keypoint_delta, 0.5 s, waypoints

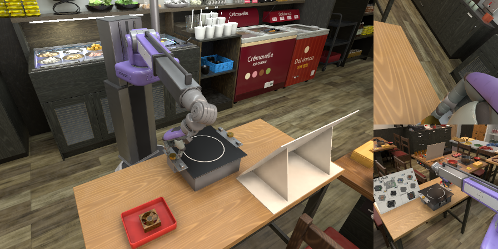R -52 554 650, 0 100 -1, -90 0 44, 4, tips 15 30 121, 15 67 123, 7 32 71, -8 28 64, -17 31 57. Base. Camera 668, 0 54 84, 100 0 0

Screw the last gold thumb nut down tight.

R500500499497500504505500500t500499500i500499500m500500500r500501500l500500501 B500500500
